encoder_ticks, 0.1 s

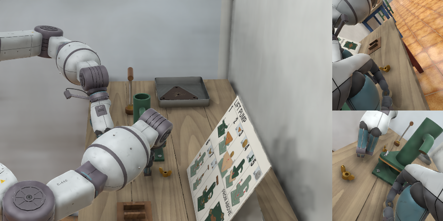R joints 102 40 -67 95 97 -67 -42, 751 -57 21, 2 4 -100, 3 100 4, 6, tips 24 38 133, 27 75 135, 9 55 81. L joints 109 55 -82 124 79 -51 -11, 617 65 24, 11 -1 -99, -23 97 -4, 6, tips 24 -38 132, 27 -75 135, 9 -54 81. Torso joints 283. Base. Camera 671 -1567 944, 8 90 -43, 100 -9 1
3210,2507,1284,3131,3155,1288,1571,6,24,38,133,27,75,135,9,55,81,3286,2672,1120,3457,2952,1465,1925,6,24,-38,132,27,-75,135,9,-54,81,283,0,0,2048

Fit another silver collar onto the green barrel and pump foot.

3245,2484,1290,3089,3175,1260,1565,0,24,42,132,27,71,134,9,55,79,3322,2653,1140,3426,3005,1435,1908,0,24,-41,131,26,-73,134,9,-55,80,283,0,0,2048
